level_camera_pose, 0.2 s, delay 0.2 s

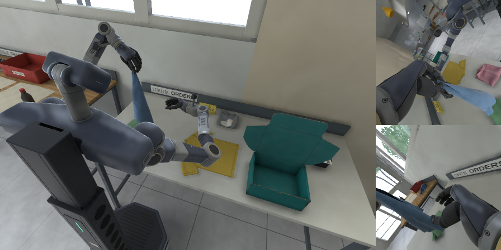R -101 702 980, -98 17 -8, -8 1 100, 40, tips 15 19 124, 21 74 125, 4 74 125, -13 75 122, -27 76 109. L -267 472 957, 32 95 0, -67 23 70, 0, tips 15 -41 122, 21 -55 124, 4 -55 125, -12 -51 122, -27 -54 110. Base. Camera 923, 2 66 75, 100 -4 0
R475676495402517492492501600040t500500500i500500500m500500500r500500500l500500500 L433618489532595500433523570000t500500500i500500500m500500500r500500500l500500500 B500500500

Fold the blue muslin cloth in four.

R474676496402517490490500600040 L433618489533594500439522576000t500497499i500502499
